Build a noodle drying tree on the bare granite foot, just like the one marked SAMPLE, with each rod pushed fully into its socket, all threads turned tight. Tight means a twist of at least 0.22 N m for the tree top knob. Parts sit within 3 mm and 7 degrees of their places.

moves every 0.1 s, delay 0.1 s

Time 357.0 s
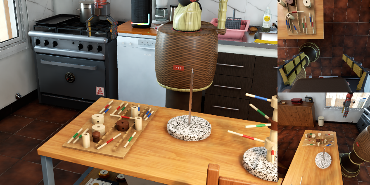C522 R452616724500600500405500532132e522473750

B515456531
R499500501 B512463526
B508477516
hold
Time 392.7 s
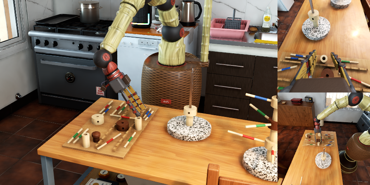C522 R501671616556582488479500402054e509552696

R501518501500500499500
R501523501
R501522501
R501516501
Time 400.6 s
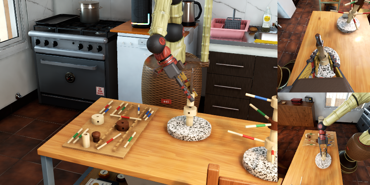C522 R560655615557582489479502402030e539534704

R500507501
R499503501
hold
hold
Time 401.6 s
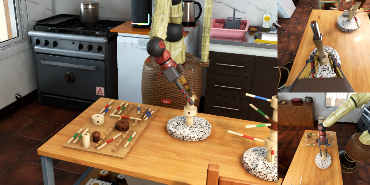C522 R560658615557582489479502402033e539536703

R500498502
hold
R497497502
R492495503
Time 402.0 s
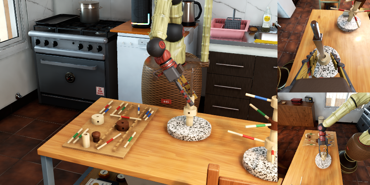C522 R560658615557582489479502402050e539536703

R482490505
R470485507
R461480512500500500503
R456479518500501500500
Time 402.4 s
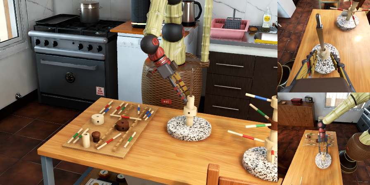C522 R553655616557582489479501402050e536535705

R455480524500502500507
R456481528500502500500
R455483528500502501511
R454486527500502501500
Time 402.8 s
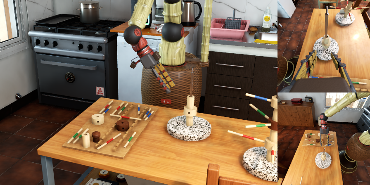C522 R533646627557581487476501403059e530530713

R452493520500502500505
R449501512500502500500
R450512500501502500506
R454522490500503501500
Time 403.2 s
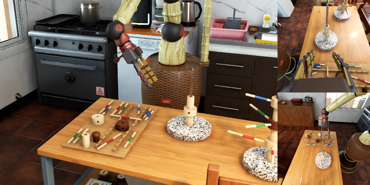C522 R515644634556581484473500404067e523529718

R459529482500503501504
R463531478
R465531476500502501504
R465532476499503501500
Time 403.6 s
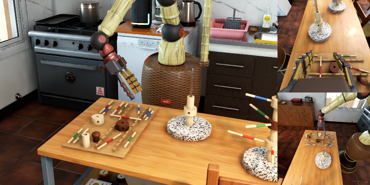C522 R497655627556581483470501405074e511540709

R469533478499503501503
R476533482499503501500
R485528488
R494518495
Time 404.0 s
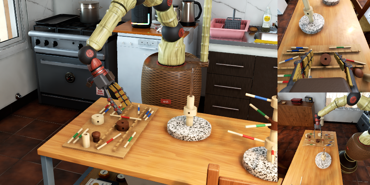C522 R482671618555581481467501406080e500554700

R500509499
R502504501
R502503501
hold
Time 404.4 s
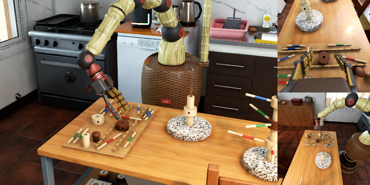C522 R482675617554582480466500406080e498558698

hold
hold
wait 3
R503498500
hold
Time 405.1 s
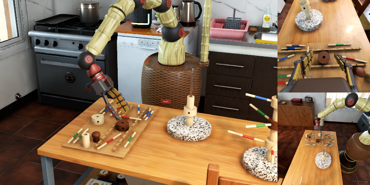C522 R482675617554582480466500406080e498558698

hold
hold
R501503501
R501508501
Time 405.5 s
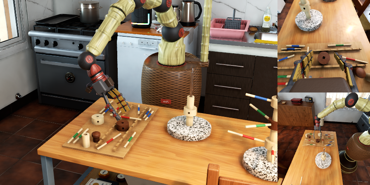C522 R482675617554582480466500406080e499558698

R502516501
R502521501
R502520501
R501514501
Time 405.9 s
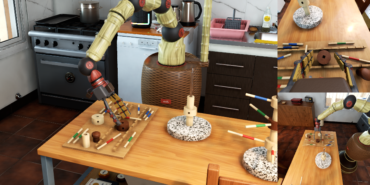C522 R482683617554582481466500406080e497562696

R501509501
R501507501
hold
hold
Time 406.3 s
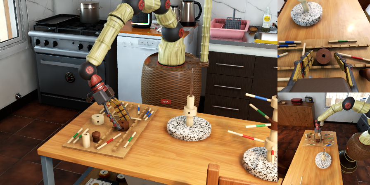C522 R482687617554582480466500406080e496565695

hold
R502499501500500500460
R501499501500500500460
R501499501500500500460
Re498500496
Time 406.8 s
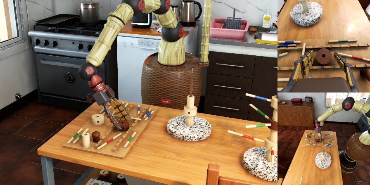C522 R483688617554582480466500406080e496565695

R501498501500500500460
R501498501500500500460
R501498500500500500460
R501498500500500501490
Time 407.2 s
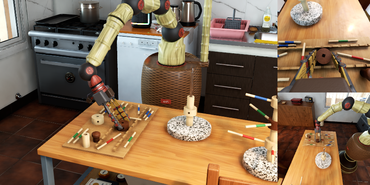C522 R482688617554582481466500406055e496565695

R501498501499500501490
R501498501499500500490
R501495501
R501489500
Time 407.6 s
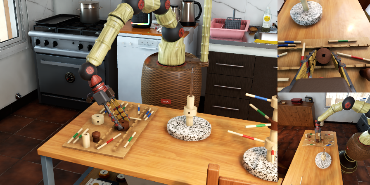C522 R482688617554582480466499406055e496565695

R502477501
R503463501
R508453501500499500500
R518450501501497500500
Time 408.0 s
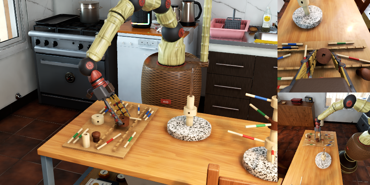C522 R483680617554582479466499406054e498560697

R529452501501495500500
R538456500501494500500
R542459500500494500500
R544460500500494499500
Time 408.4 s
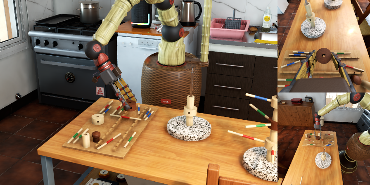C522 R493661617554582483471499404054e507547701

R543459500500494499500
R543460500500493499500
R543460500500493499500
R543461500500493499500
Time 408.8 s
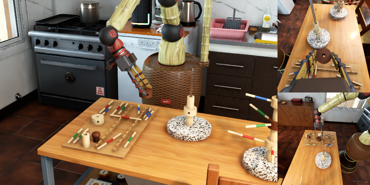C522 R510645616556582487479499402054e518537705

R543460501500494500500
R542460501500494500500
R542459501500494499500
R542460500501493499500
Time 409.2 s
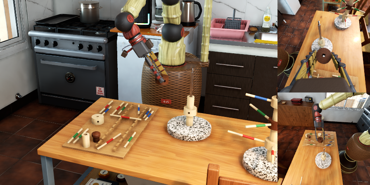C522 R526631616556582491486499401054e528529710

R542461500501493499500
R541463500500494499500
R538472501500496499500
R533487501500497499500
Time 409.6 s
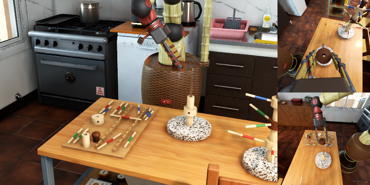C522 R543616615557582498496500400054e536524713

R526499501
R516504501
R509503501
R505502502
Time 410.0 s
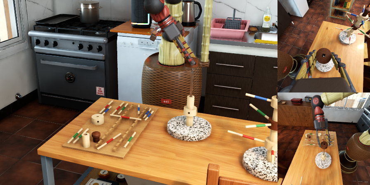C522 R557612615557582500499500400054e541523713

hold
hold
hold
hold
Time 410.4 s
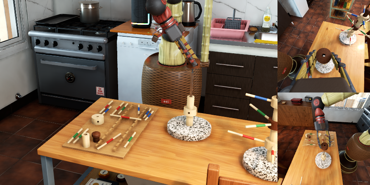C522 R559613615557582500499500400054e541523713

hold
R498499502
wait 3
R499499501500501500500
R499501501500502500500
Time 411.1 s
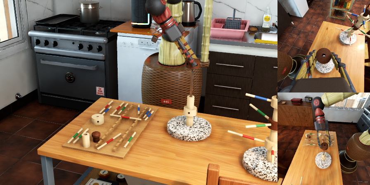C522 R558613615557582500499500400054e541524713

R499504501501503499500
R499506501
R499509501
R499510501500501500500
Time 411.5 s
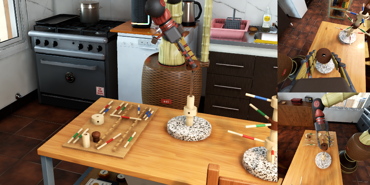C522 R558615615558582499496501400054e541524713

R500508501
R499505502
R499504502
R499503502
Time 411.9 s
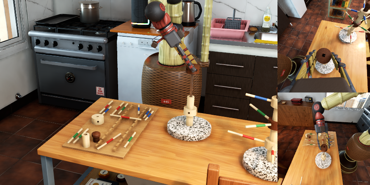C522 R558619615558582498495501400054e541525712

R499502501
hold
hold
hold
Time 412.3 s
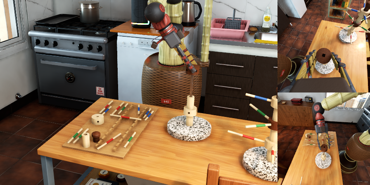C522 R558620615558581498495501400054e540525712

R499497500
hold
R500497501
R500497502
R499498502
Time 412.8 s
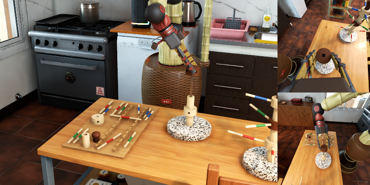C522 R558621615558582499495502400054e540525711

R498498502
hold
R498498501
R499498500
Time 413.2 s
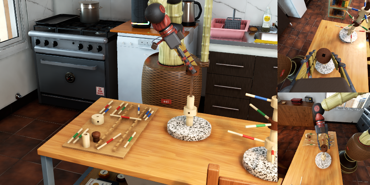C522 R558621615558581498495501400054e540525712

hold
R499498501
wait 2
R499505501
R499513501
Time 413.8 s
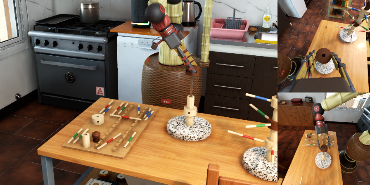C522 R558621615558581498495501400054e540525711

R499527501
R499536501
R499542501
R499539501
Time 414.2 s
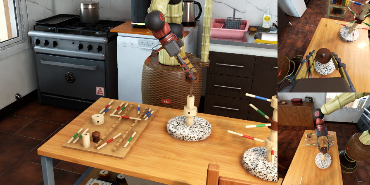C522 R558629615558581498495501400054e540528708

R499530501
R499520501
R499513501
R499509501
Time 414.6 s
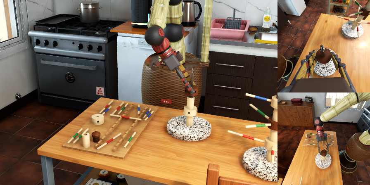C522 R558645615558581498495501400054e539533704

R499504501
hold
hold
R499499501500500500521
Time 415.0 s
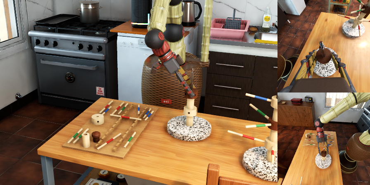C522 R558647615558581499495502400054e538534703

hold
hold
hold
hold
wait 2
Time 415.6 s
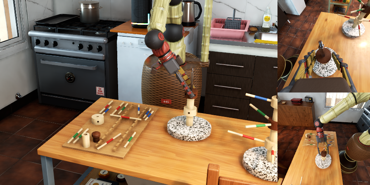C522 R558648615558582499495502400067e538534702

hold
R496496501
R491494501
R480489501
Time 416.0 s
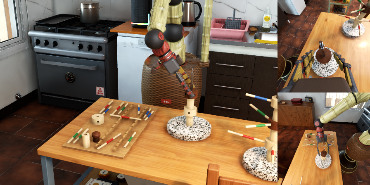C522 R558647615558582498495501400076e538534703

R468484500
R458478496499503500497
R453476489500507500500
R452476483500510500493
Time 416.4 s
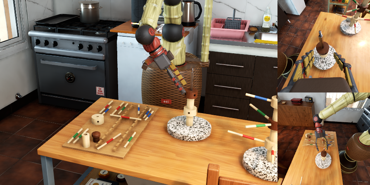C522 R548643614558581498495501400076e533533704

R453477478500512500500
R452482477500514500489
R450489477499515501500
R449499479499515501493
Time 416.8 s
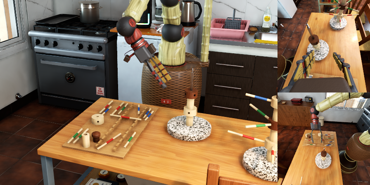C522 R526633606557581488477501403068e525535703

R449508481499515500500
R449516483499515500496
R449520484499514501500
R450521484499514501496
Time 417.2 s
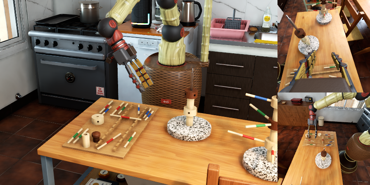C522 R504636597553581476457501410058e516541700

R451522484499514501500
R451523485499515501495
R451522485499514501500
R451522485499514501495
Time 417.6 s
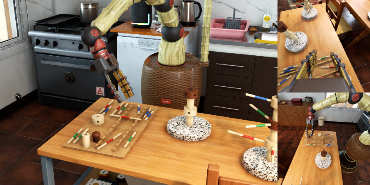C522 R486644591548581467443501418053e506550696

R451522484499514501500
R452522484499515501496
R451521484499515501500
R456523486499513501497
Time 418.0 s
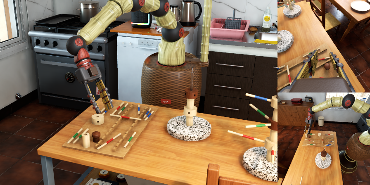C522 R465654585540581458428500431045e496562692

R462525488499511501500
R476523492499508501500
R490517496
R500509499
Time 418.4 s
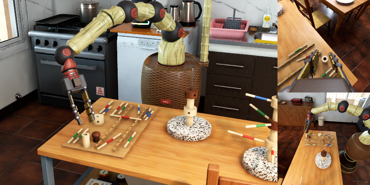C522 R446665579532581452417500445040e488574689

R502505501500501501500
R502502501
hold
hold
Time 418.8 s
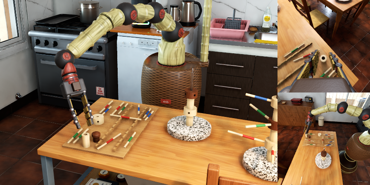C522 R445668579531582451416500446040e488576689

hold
hold
R501498501
hold
hold
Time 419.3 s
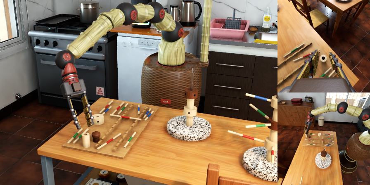C522 R445669579531582451416499446040e488576688

hold
hold
hold
R502498501
R504497501
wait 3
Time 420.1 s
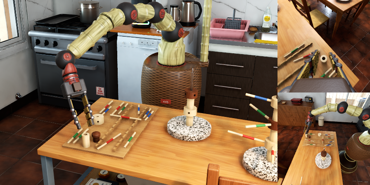C522 R446669579531582451416499446040e488575689

hold
R502503501
R502509501
R502519501
R501524501
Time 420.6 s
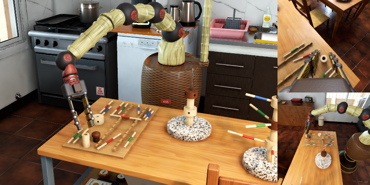C522 R446671579531582451416500446040e488577688

R502523502
R502517502500500500500
R502511502
R501508501
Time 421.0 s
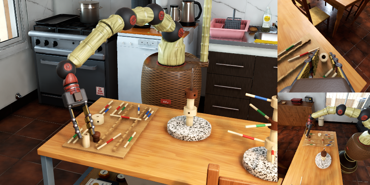C522 R446680579531582451416500446040e487582687

R501504501
hold
hold
R501497501500500500460
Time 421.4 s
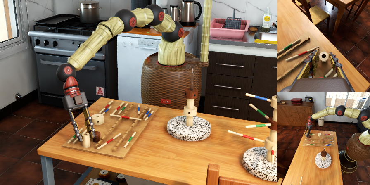C522 R446683579531582452416500446040e487584687

hold
hold
hold
hold
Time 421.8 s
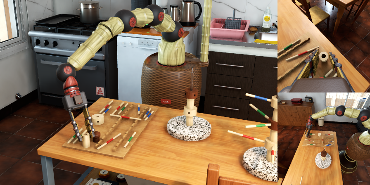C522 R446683579531582452416500446035e487584686

hold
hold
hold
R502497501
